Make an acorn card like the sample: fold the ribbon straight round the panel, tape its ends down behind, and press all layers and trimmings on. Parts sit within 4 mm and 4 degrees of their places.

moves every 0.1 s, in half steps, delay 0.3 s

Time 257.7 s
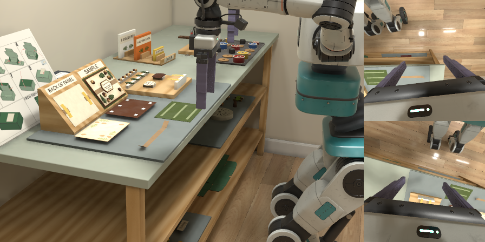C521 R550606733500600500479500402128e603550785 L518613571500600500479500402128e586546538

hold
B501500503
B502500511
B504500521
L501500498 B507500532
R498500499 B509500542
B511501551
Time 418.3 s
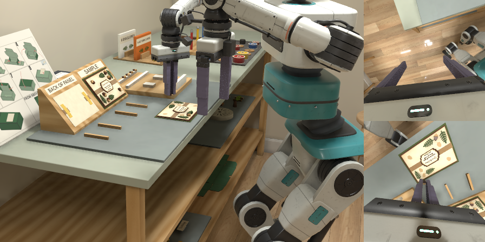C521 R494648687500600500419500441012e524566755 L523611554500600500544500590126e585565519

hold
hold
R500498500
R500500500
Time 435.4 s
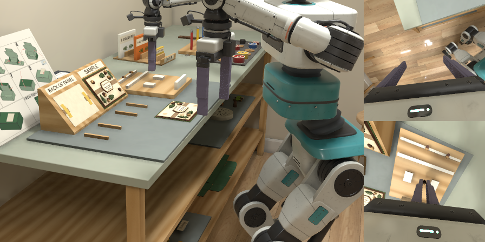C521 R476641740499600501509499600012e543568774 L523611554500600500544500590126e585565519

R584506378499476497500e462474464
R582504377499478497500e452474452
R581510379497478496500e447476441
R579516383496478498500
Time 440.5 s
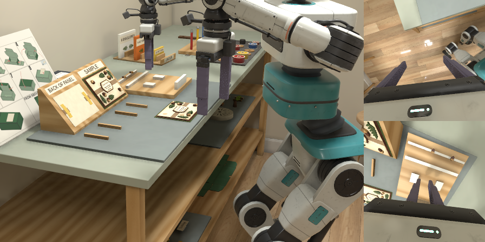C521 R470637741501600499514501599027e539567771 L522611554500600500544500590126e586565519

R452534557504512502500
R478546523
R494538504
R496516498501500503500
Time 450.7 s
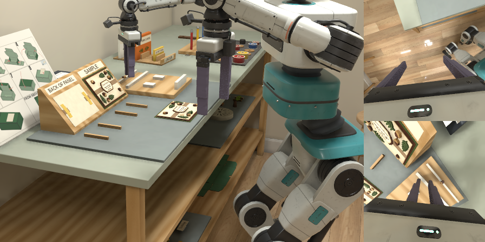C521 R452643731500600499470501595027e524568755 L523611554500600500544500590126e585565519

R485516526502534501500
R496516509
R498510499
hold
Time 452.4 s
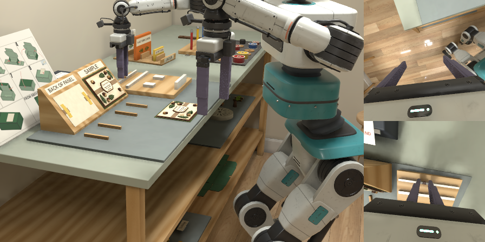C521 R445649745500600500529500596025e520573750 L522611554500600500544500590126e585565519

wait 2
R500488500
R504478493
R520478468500496500500
R541488438500492500500
R561494412500490500500e526472533
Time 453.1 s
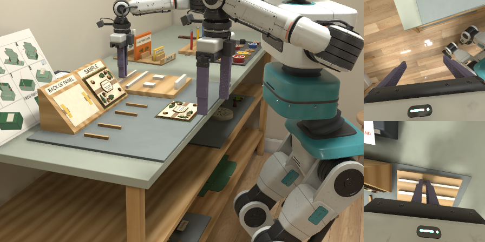C521 R445649745500600500529500596012e520573750 L522611554500600500544500590126e585565519

R570500396498490499500e521472521
R574504389498490499500
R575504387499488497500
R575504387499488497500
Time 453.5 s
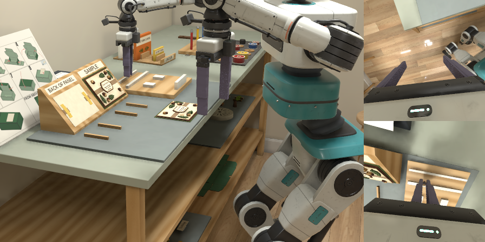C521 R453645732499600501524500597012e524568756 L522611554500600500544500590126e585565519

R575504387499488497500
R576504386498488499500
R575504387498488499500e478482458
R574504389498488499500e474482447
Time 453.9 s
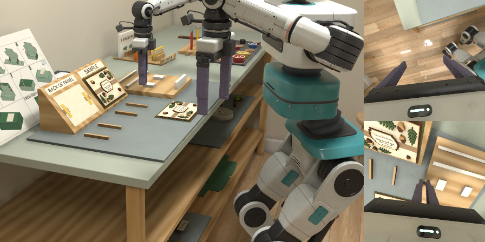C521 R469645708499600501516499599012e526564756 L522611554500600500544500590126e585565519

R572504388498488499500e473484438
R574504389499488497500
R570504394498488499500
R555510418498492499500
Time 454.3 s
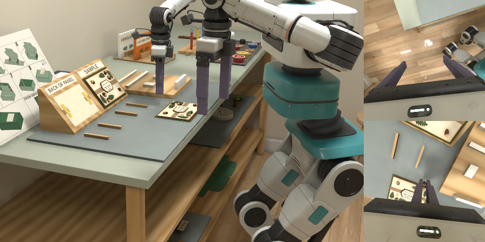C521 R486646684499600501507500600012e521560747 L522611554500600500544500590126e585565519

R537516442498494499500
R518520471
R506518492
R500510500
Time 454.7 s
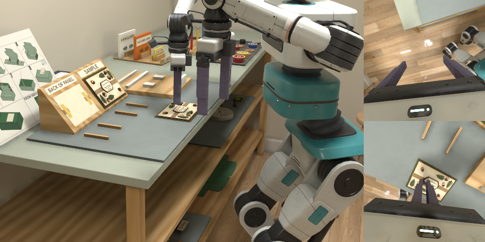C521 R500648662499600501499499600012e516558732 L523611553500600500544500590126e585565519

hold
hold
hold
R497512501
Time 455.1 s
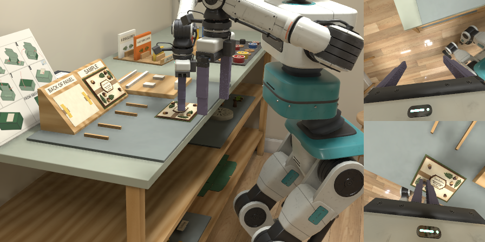C521 R503651658500600500498500600012e514560728 L522611554500600500544500590126e585565519

R497522501
R500518500
R500510500
hold
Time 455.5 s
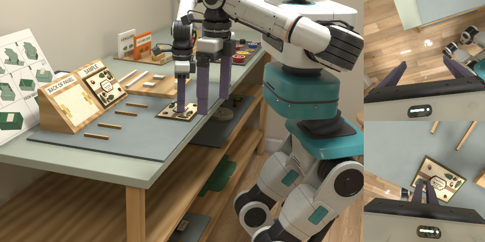C521 R503653658500600500498500600012e514560728 L523611554500600500544500590126e585565519

hold
hold
R500500500500500500510
R500500500500500500505
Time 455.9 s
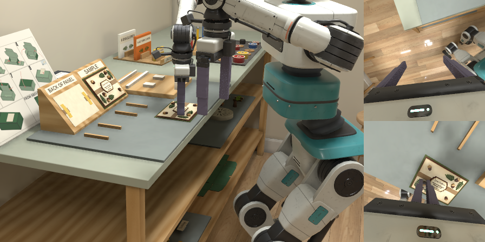C521 R503655658500600500498500600012e514562728 L522611554500600500544500590126e585565519

hold
hold
R500496500
R500492500
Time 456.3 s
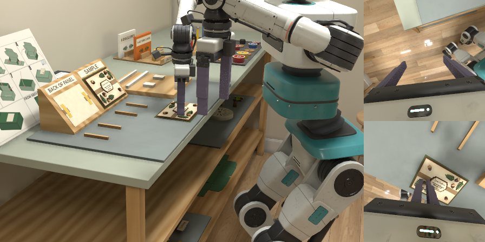C521 R503655658500600500498500600021e514562728 L522611554500600500544500590126e585565519

R502490501
R506494501
R509498500500500500483
hold
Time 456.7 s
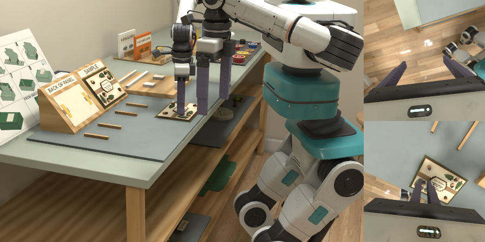C521 R503654658500600500498500600017e514561728 L522611554500600500544500590126e585565519

hold
hold
hold
hold
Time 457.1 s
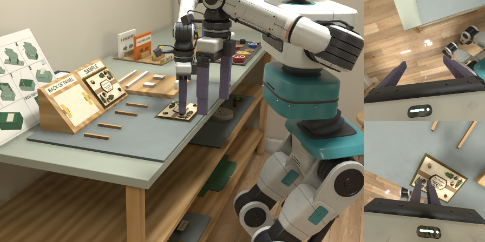C521 R504653658500600500498500600017e514561728 L522611554500600500544500590126e585565519

R500506500
R500514500
R500514500
hold
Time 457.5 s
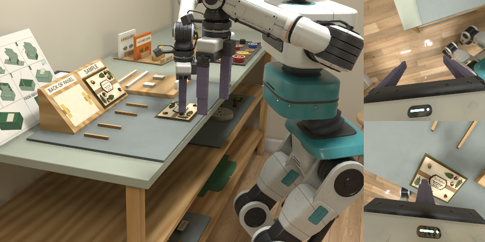C521 R504653658500600500498500600000e514561728 L522611554500600500544500590126e585565519

hold
R500496500
R501478503500500500540e506482501
R511446514500500500540
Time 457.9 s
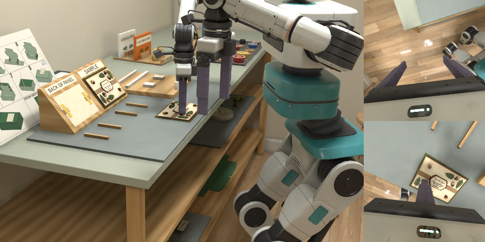C521 R504654658500600500498500600000e514561728 L523611554500600500544500590126e585565519

R524418529500500500540
R534402543500500500540
R542402551500500500539
R536422544
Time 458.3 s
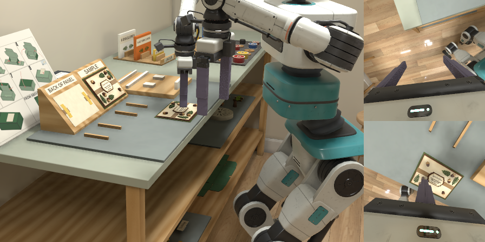C521 R505646660500600500498500600010e515558730 L522611553500600500544500590126e585565519

R524448529
R511476514
hold
hold
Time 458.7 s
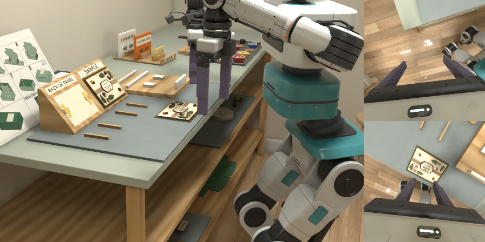C521 R513627670499600499498501600060e524549743 L523611554500600500544500590126e585565519

hold
R500500500
hold
hold
